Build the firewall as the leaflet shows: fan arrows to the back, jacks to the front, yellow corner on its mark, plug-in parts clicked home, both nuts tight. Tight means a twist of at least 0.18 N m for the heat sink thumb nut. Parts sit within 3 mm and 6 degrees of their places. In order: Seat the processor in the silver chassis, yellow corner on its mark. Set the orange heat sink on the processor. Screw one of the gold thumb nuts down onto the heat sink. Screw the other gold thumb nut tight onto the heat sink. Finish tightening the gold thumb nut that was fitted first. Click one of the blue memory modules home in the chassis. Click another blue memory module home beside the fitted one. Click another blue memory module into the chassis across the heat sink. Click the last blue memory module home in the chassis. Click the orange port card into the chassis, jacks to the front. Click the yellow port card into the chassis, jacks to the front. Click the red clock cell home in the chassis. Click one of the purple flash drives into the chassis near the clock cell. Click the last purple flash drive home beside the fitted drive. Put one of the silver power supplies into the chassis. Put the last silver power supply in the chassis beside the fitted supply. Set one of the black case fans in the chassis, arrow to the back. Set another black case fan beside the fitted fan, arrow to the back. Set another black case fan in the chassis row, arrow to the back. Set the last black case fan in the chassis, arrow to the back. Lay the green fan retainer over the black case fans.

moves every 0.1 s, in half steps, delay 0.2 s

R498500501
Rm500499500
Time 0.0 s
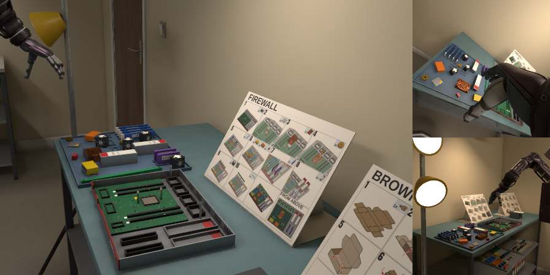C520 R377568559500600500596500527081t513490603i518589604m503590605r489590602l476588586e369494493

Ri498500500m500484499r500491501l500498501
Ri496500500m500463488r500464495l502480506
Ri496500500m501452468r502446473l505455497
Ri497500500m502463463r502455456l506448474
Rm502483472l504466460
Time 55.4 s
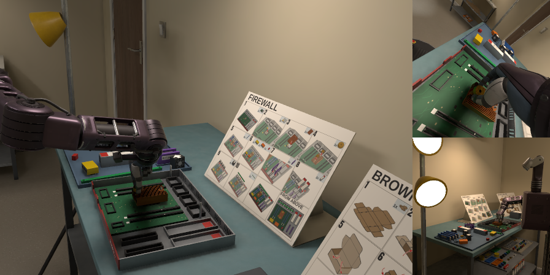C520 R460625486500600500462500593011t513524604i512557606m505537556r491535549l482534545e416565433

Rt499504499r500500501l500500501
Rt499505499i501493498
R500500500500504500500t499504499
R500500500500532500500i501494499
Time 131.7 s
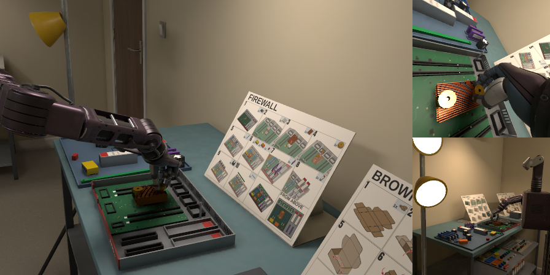C520 R475626493500600500540500591017t513524604i521554605m505555605r492533550l482534545e418559435

R500498500499540498500
R500500500499542498500t504520493i497490497m500487495r500501499
R498500501500540500500t505522492i497489496
R500498500500540500500t507524491i497488496m500486494
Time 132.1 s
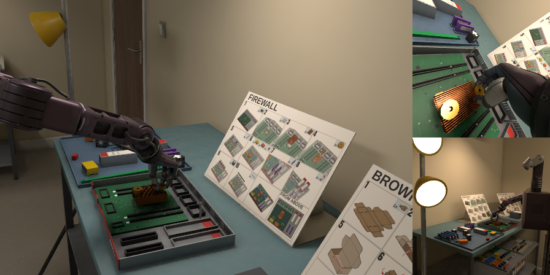C520 R475626493500600499563500578017t510525604i521553605m504555605r492534548l482535543e417555434

R500498500500540500500t509524491r499501499
R499498498500542500500t511524491
R501498498500540500500t513525490
R501498498498532499500
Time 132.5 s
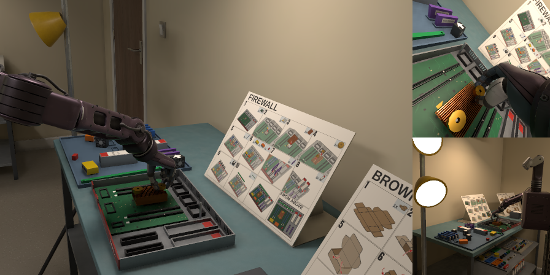C520 R475626493500600500581500558015t506525603i521551605m505555606r492535547l482535543e416553434

R500500500498522501500
R498498501500516500500t514524490i496487495r500501500
R496498501500514500500
R496500501500514500500t515525490
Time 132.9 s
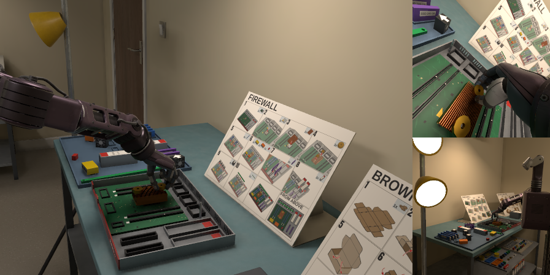C520 R476626493500600500591500542015t507526603i521553605m505554605r491536547l482535543e417555434

R496498501498514501500
R497498503498516501500t517525490
R497498503500496500500i497484494
R497498503502490499500
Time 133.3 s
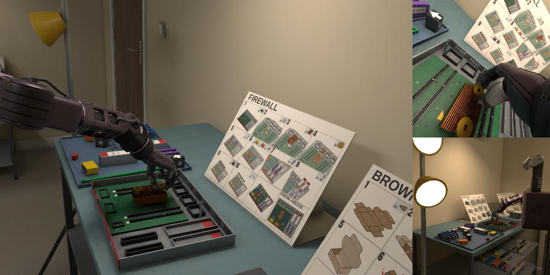C520 R476626492500600500594500533015t507526603i520555605m505553605r491536547l482535543e417555434

hold
Rt516525489m500491496
hold
Rt511517494i498489496m500494497
Rt503504499i499497499m500498499
R497496505t500498500i500501500m500501500
Rt500496500i500503500m500503500
R497492505t501493500i499506500m500506500r500500501l500500501
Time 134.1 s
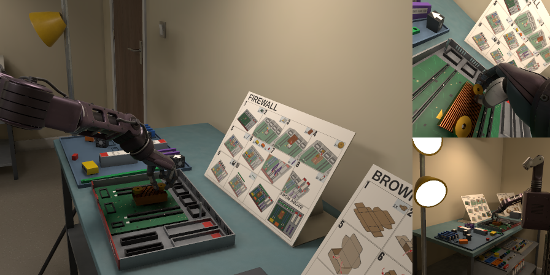C520 R476626492500600500593500536016t509526604i521555605m504552605r491536547l482535543e417555434

R497484505t504489501i499510500m500511500r500498503l500500502
R492480500500498500500t504491501i499506500m501511500r500499503l500499502
R475486493500494500500t503496501m501506500r500498505l501498505
R460492485498488501500i500499500m501501500r500499503l500499503
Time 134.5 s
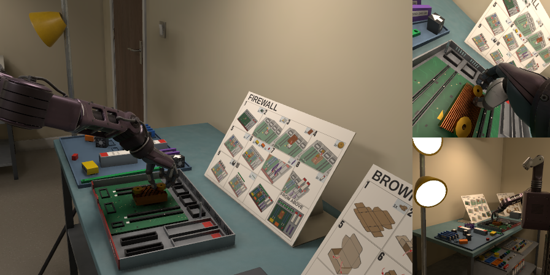C520 R476624493500600500593500536029t509519604i520561606m504559605r491536548l482535544e416555434

R451496484498484501500t501501500r500500502
R449498482500482500500r500500502l500500501
R449498482501482502500
R456498486501486502500l501500501
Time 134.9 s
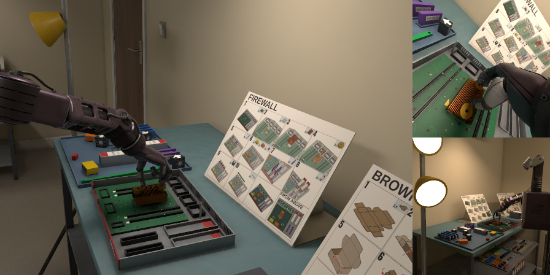C520 R469622490500600500591500542037t512515605i520564606m505564605r491534552l482533547e411551430

R473498494500492500500r500500502l500500501
R489500499l500500501
Rl500500501
hold
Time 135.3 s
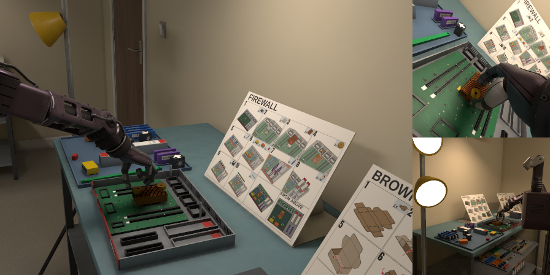C520 R460622487500600500586500551036t512515605i520564606m505564605r491534554l482533549e404547427

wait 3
R501502502
hold
R501500502
hold
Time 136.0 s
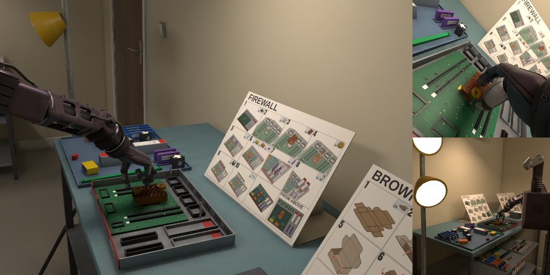C520 R460622487500600500586500551036t512515605i520564606m505564605r491534556l482533549e404547427

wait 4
R500510500
R499520498t500501500i500499500
R499520498t501507499i500496499m500497499r500500499
R498512501t500501500i500499500m500500501r500499500
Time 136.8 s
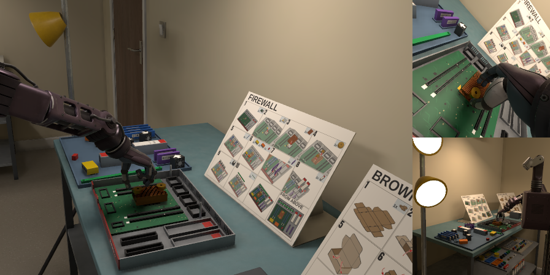C520 R461623487500600500586500551036t512515605i520564606m505564605r491534556l482533549e405547427

R499506502t501509498i500495499m500496499r500500499
Rt500498500i500501500m500500501r500500501
hold
Rt499501501i500496501m500496501
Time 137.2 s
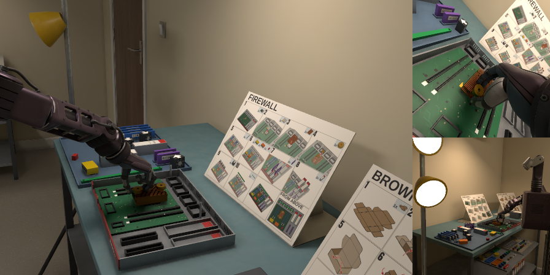C520 R461626486500600500586500551031t513519604i520561605m505563605r491534555l482533549e405549427

Ri500496501m500495500
Ri500495500m500494499
Rt500505500i500493500m500494500
Rt500505500i500497499m500497500
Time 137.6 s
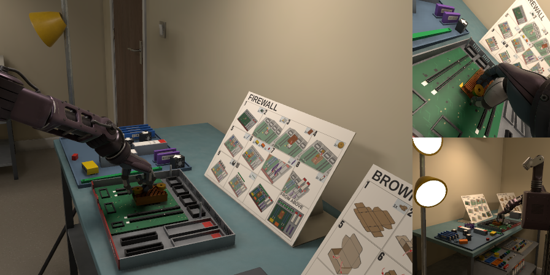C520 R461626486500600500586500551026t513520604i520558606m505559606r491534556l482533549e405549427

Rm500500499
Rt501506498i499495498m500497498r500500499
Rt502515495i498490497m499491496r500500497l501500499
Rt503523491i498485496m499486495l501500498
Rt503524490i498485495m499486494
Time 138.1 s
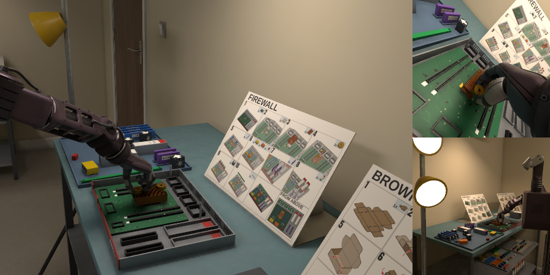C520 R461626487500600500586500551020t513524605i520556605m505557605r491534556l482533549e405549427

Rt503524490i498485495m500487495r500500498l500500498
Rr500500498l500500498
Rt502524490r500500498
Rr500500498l501501498
Rt501521492i497487496m500490496r500500498
Rt501516494i497490497m500492497r500500498l500500498
R499500502498508501500r500501498l500500498
R499500502498522501500r500501498
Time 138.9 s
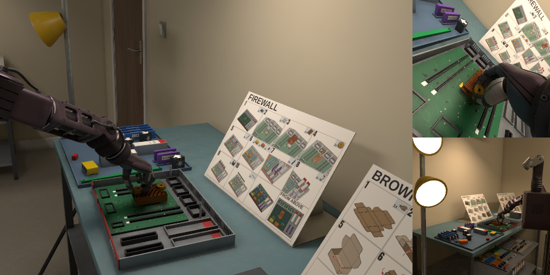C520 R461626486500600500586500551017t513525604i521554605m505555605r492534550l482534545e405549427

R498500501500534500500t501517494l500501499
R498500501500538500500
R498498501500538500500
R498498501498538501500t503517495r500501499e512524505
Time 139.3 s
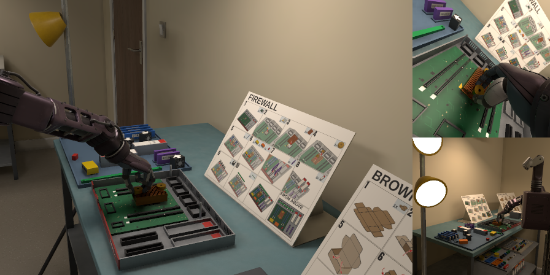C520 R461626487500600500592500539018t512525604i520554606m505555605r492535548l482534543e406551427

R498498501498538501500
R498498501500538500500t504520493i498488496m500490496
R498498501500538500500r500501499
R498498501500538500500t503522491i498487495m500489495
